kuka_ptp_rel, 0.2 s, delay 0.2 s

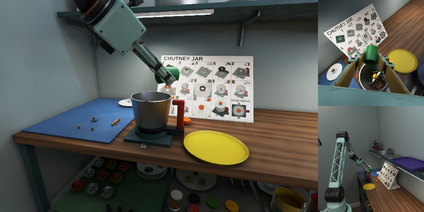R joints -1 32 107 -56 69 163, 706 -248 209, -15 -77 -62, -83 43 -34, 50. Torso joints 31. Camera 416 180 266, 55 -78 -30, -81 -58 1

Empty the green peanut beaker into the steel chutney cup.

PTP_REL {A1 3.24, A2 -2.88, A3 0.84, A4 5.54, A5 -6.33, A6 -4.69}
GRIP(41.7)
